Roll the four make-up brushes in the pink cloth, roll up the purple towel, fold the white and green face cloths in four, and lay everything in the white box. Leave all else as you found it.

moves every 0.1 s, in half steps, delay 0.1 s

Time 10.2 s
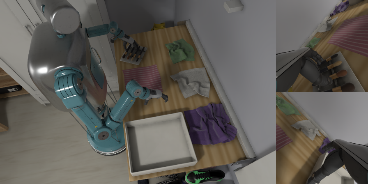C557 R504744388500600500598500518096t515488623i521606624m504606625e432730342 L466768522499600500402500518057t515490625i521416626m504419625e370720524

L535512502500514500500t500494500i500505500m500505500
L535512502500514500500t500496500i500509500m500505500
L536512504502514499500t500494500i500506500m500505500
L536512504501512497500t500496500i500505500m500505500
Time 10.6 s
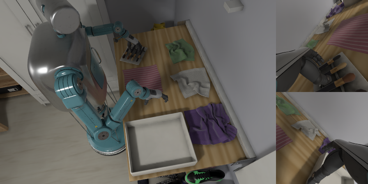C557 R504744388500600500598500518096t515488623i521606624m504606625e432730342 L472770523499600500404499527046t515485625i521423626m504425625e379720528

L536512504499512498500t500494500i500507500m500505500
L535512502500514500500m500505500
L533512503500514500500t500496500i500507500m500505500
L527510503500512500500t500496500
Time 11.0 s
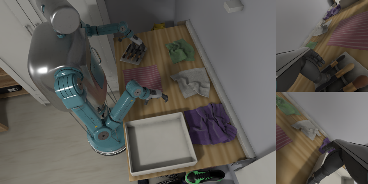C557 R504744388500600500598500518096t515488623i521606624m504606625e432730342 L479773524500600500407500536034t515480625i521430626m504431625e387720529

L520506503500508500500t500495500
Lt500498500i500502500
L504500499t500495499i500504499m500502499
Lt500498500i500500499m499500500
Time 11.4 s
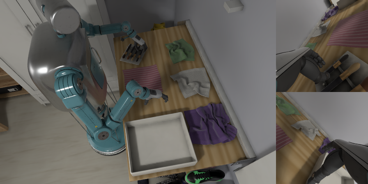C557 R504744388500600500598500518096t515488623i521606624m504606625e432730342 L482773524500600500408500539027t516475624i521434626m504433625e390720529

L500500500
Lm500499500
Le500512483
Le505528460
Le510538445
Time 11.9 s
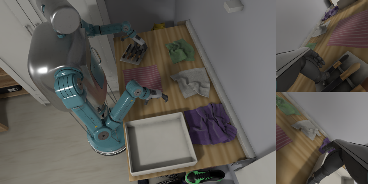C557 R504744389500600500598500518096t515488623i521606624m504606625e432730342 L482773524500600500408500539026t516474625i521433625m504433625e391723526

Le513536440
Le518534438
Le523530439
Le522522448
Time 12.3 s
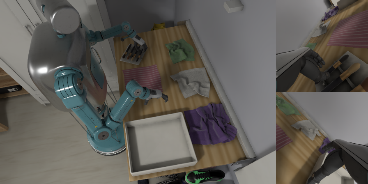C557 R504745388500600500598500518096t515488623i521606624m504606625e432730342 L482774524500600500408500539026t516474625i521432625m504433625e394730513

hold
hold
hold
hold
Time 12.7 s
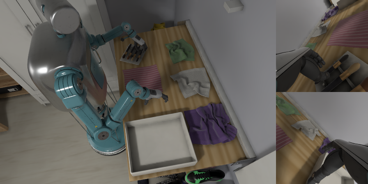C557 R504744389500600500598500518096t515488623i521606624m504606625e432730342 L482774524500600500408500539026t516474625i521432625m504433625e396731510

L500506500
L500512500
L500518500
L500522500
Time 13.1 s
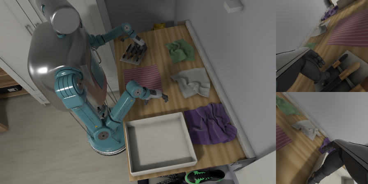C557 R504744388500600500598500518096t515488623i521606624m504606625e432730342 L482776524500600500408500539026t516474625i521432625m504433625e396731509

L499526498
L499526498
L500520500
L500514500
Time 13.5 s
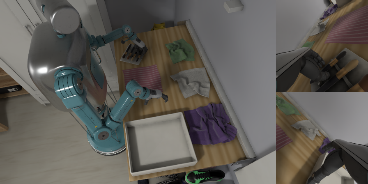C557 R504744388500600500598500518096t515488623i521606624m504606625e432730342 L482781524500600500408500539026t516474625i521432625m504433625e396731509

L500508500
L500504500
hold
hold
Lt500496500i500501501m500502501
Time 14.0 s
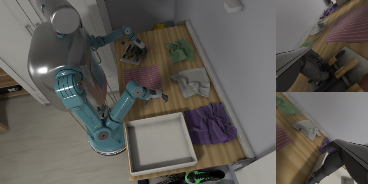C557 R504744388500600500598500518096t515488623i521606624m504606625e432730342 L482782524500600500408500539026t516474625i521432625m504433625e396731509

Lt500494500i500503501m500504501
Li500504500m500505500
Lt499495500i500506500m500506500
Lt499495500i500506500m500506500
Lt500495500i500506500m500506500
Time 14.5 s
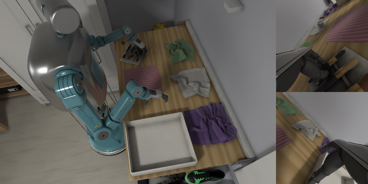C557 R504744388500600500598500518096t515488623i521606624m504606625e432730342 L482782524500600500408500539015t515468625i521437626m504439626e396731509

Lt500495500i500507500m500506500
Lt500500499m500501499
Lt501493497i500504498m500502498
Lt501486495i500507496m500503497
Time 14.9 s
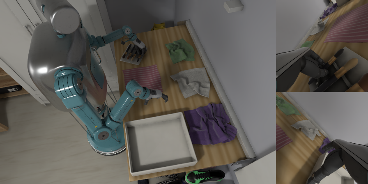C557 R504744388500600500598500518096t515488623i521606624m504606625e432730342 L482782524500600500408500539009t515467625i521443626m504442626e396731509

Lt502482494i500508496m500505498
Lt501488496i500507498m500504499
hold
Li499506498
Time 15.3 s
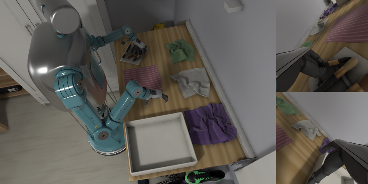C557 R504744388500600500598500518096t515488623i521606624m504606625e432730342 L482782524500600500408500539000t515456622i521446624m504447623e396731509

Lt501492497i499507497m500502499
Lt501496499i499504498m500501500
Lt501500501i500501500m500499501
hold
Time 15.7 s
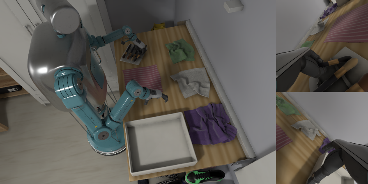C557 R504744388500600500598500518096t515488623i521606624m504606625e432730342 L482782524500600500408500539000t515456622i521447624m504448623e396731509

Lt501499500
Lt501497499i500503499m500501500
Lt500499501i500503500m500503501
L500500500500496500500
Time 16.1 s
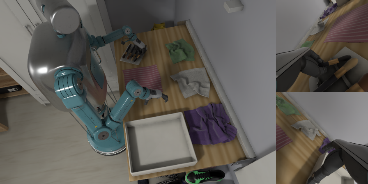C557 R504744388500600500598500518096t515488623i521606624m504606625e432730342 L482782524500600500408500539000t515457623i521446625m504447624e396731509

L500500500500492500500t500502501i500501500m500499500
L498500501500488500500t501497498i500503498m500499499
L498500501499486498500t501491496i499506497m500501498
L498500501499486498500t502487494i499508496m500503498
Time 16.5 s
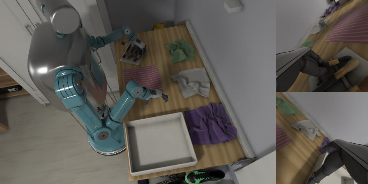C557 R504744388500600500598500518096t515488623i521606624m504606625e432730342 L482782524500600500405500532000t515457623i521447625m504448624e395732507

L500500500500488500500
L500500500500488500500t502489496
L500500500500488500500t502492497i500506498m500502500
L498500501500490500500t501497499i500503499m500500501
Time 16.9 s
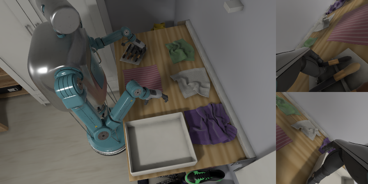C557 R504744388500600500598500518096t515488623i521606624m504606625e432730342 L482782524501600500403501525000t515456622i521447624m504449624e394733504

L498500501500494500500t501498500
L500500500
hold
hold
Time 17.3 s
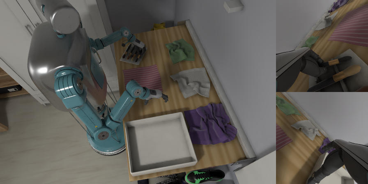C557 R504744388500600500598500518096t515488623i521606624m504606625e432730342 L482782524501600500402501521000t515457623i521447625m504449625e394733503

hold
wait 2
Lt501498500i500502500
Lt500500499i500501500
Lt500501500i500499500m500499500
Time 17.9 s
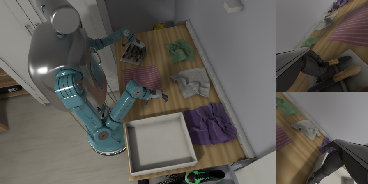C557 R504744388500600500598500518096t515488623i521606624m504606625e432730342 L482782524501600500402501521000t515457624i521446625m504449625e394733503

Lt500502500i500498499m500498500
Lt500502500i500497500m500497500
Lt500502500m500497500
Lt500502500m500497500
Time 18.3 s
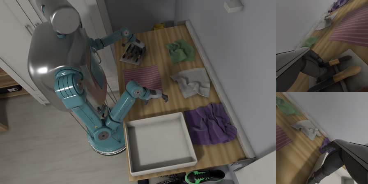C557 R504744388500600500598500518096t515488623i521606624m504606625e432730342 L482782524501600500402501521000t514459623i521444625m504446625e394733503

hold
Lt500503500i500498500m500497500
hold
hold
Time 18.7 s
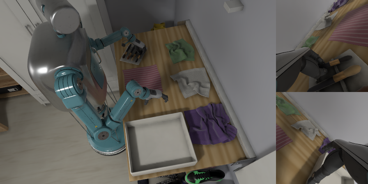C557 R504744388500600500598500518096t515488623i521606624m504606625e432730342 L482782524501600500402501521005t514463624i521442625m504442625e394733503

Li500500499
Lt501503500i500498500m500497500
Lt501504501
Li500497501m500497501
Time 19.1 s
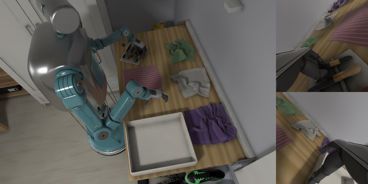C557 R504744388500600500598500518096t515488623i521606624m504606625e432730342 L482782524501600500402501521009t515465624i521441625m504440625e394733503

Lt500503501
Lt500502500i500498500m500498500
Lt500502500m500499500
Li500499500
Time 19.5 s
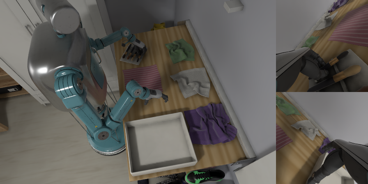C557 R504744388500600500598500518096t515488623i521606624m504606625e432730342 L482782524501600500402501521015t515468624i521438625m504438625e394733503

hold
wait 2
L499498496500504500500
L500498494501510502500
L501496491501514502500
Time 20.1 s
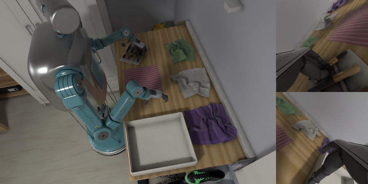C557 R504744388500600500598500518096t515488623i521606624m504606625e432730342 L481781523500600500403500525016t515469624i521438625m504438625e394733504

L502496493500516500500
L501498496
hold
hold
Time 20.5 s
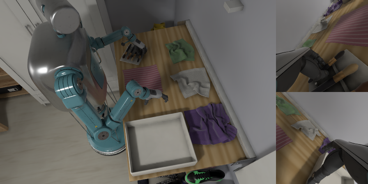C557 R504744389500600500598500518096t515488623i521606624m504606625e432730342 L482781523500600500405500531016t515469624i521438625m504438625e394732506

hold
hold
hold
hold
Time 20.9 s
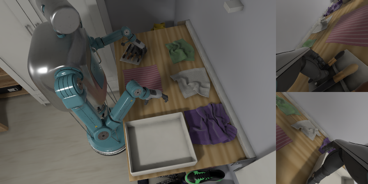C557 R504744388500600500598500518096t515488623i521606624m504606625e432730342 L482781523500600500405500531016t515469624i521438625m504438625e394732506

Lt500497500i500503500m500503500
Lt501495499i500502499m500502499
Lt500499500i500501500m500501500
Lt500498500i500501500m500501500
Lt501492498i500505499m500503499
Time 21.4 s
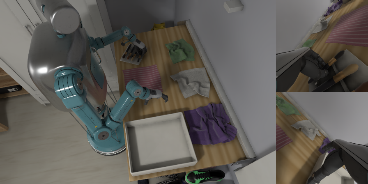C557 R504744388500600500598500518096t515488623i521606624m504606625e432730342 L482781523500600500405500531012t515467624i521439625m504439625e394732506

Lt501486495i499509497m501505498
Lt501486495
Lt501488496m500505498
hold
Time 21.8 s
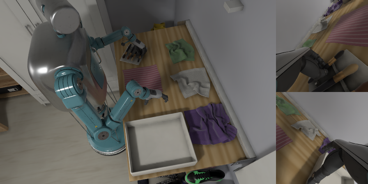C557 R504744388500600500598500518096t515488623i521606624m504606625e432730342 L482781523500600500405500531009t515464624i521440625m504440625e394732506

hold
hold
hold
L500490500
L499480498t501490497m501504499e503502497
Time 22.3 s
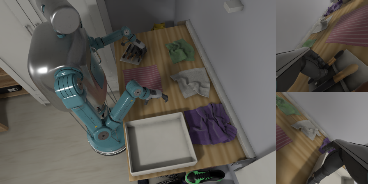C557 R504744388500600500598500518096t515488623i521606624m504606625e432730342 L482781523500600500405500531009t515465624i521440625m504441625e394732506

L501472497
L502466495t500490497i500507498
L502470493
L502478487500498500500
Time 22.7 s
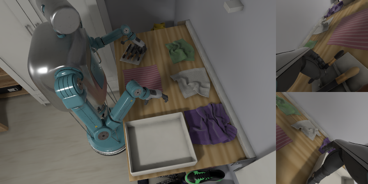C557 R504744388500600500598500518096t515488623i521606624m504606625e432730342 L482775522500600500405500531009t515465624i521441625m504440625e394732506

L502486470500494500500t500491497i500506498
L506490451500490500500t500492497m500503498
L508492433501486502500t500492498e490508467
L510492420501482502500i500505499m500503499e486506478
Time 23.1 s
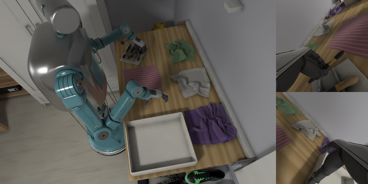C557 R504744388500600500598500518096t515488623i521606624m504606625e432730342 L483772515500600500403500526009t515465624i521441625m504440625e393734500

L509494414500480500500t501490497i500506498e483504487
L511496411499480498500t501489497m500504499e487502494
L510498416499482498500t501491497e494500494
L510500420497484499500t501492498i499505499e503502490
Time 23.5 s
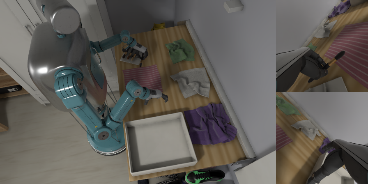C557 R504744388500600500598500518096t515488623i521606624m504606625e432730342 L485771497500600501401500512009t515465624i522441625m504440625e391734498

L507504419498484501500t501493498i499504499m500503499e508502487
L508506416500484500500e513504483
L508510416500484500500t500494498m500502499e519504481
L509516418498484501500i500503499e520502480
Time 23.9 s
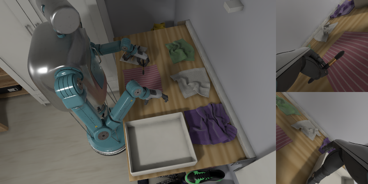C557 R504744388500600500598500518096t515488623i521606624m504606625e432730342 L487772480500600500400500501010t515465624i521441625m504440625e393735495

L508518427499488498500t500495499e523500487
L506520439499490498500e524498496
L505520456t500494499e524498506
L504520471e521496512
